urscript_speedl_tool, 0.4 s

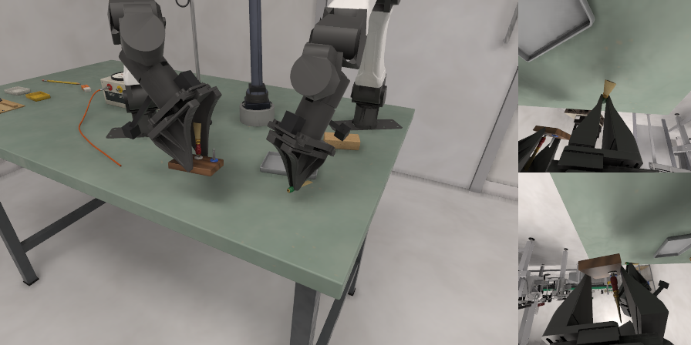R -108 271 495, 61 73 -30, 33 10 94, 49. L 70 322 501, -40 88 -24, 61 6 -79, 8. Camera 363, 0 51 86, 100 -1 0

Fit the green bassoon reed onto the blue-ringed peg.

speedl(in_tool([0.000, 0.000, 0.000, 0.00, 0.00, 0.00]), a=5) # right
rq_move(123) # right
speedl(in_tool([-0.041, -0.023, -0.041, 0.22, 0.01, -0.52]), a=5) # left
rq_move(243) # left
